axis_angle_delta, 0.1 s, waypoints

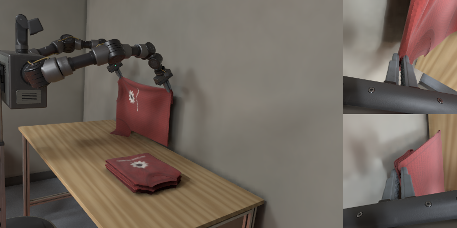R 806 -348 417, 57 -1 -82, -82 0 -57, 6. L 809 278 417, 57 0 -82, -82 0 -57, 6. Base. Camera -320 -1766 665, 62 75 -22, 78 -61 10

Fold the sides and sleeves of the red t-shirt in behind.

right position: 0.0 0.0 3.0; rotation: -0.54 -0.65 -0.53 0.1; gripper: 0.7
left position: 0.0 0.0 3.0; rotation: 0.12 -0.93 0.34 0.1; gripper: 0.7
base: 0.0 0.0 0.0
